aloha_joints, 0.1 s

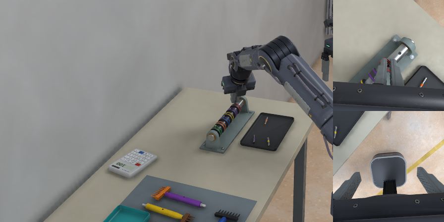R joints -31 30 2 85 -18 77 38, 444 -34 250, 0 0 -100, 0 -100 0, 110. L joints 0 57 0 58 -22 38 -2, 733 203 95, 47 -8 -88, -18 -98 -1, 6. Torso joints 540. Camera -886 1056 1032, 83 -30 -47, -38 -92 -9
[0.003, 0.988, 0.004, 1.015, -0.378, 0.668, -0.035, 0.05, -0.538, 0.516, 0.028, 1.491, -0.317, 1.340, 0.669, 1.00, 0.540]

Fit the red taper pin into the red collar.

[0.005, 0.997, 0.001, 1.017, -0.379, 0.655, -0.034, 0.00, -0.538, 0.516, 0.028, 1.490, -0.317, 1.340, 0.669, 1.00, 0.540]
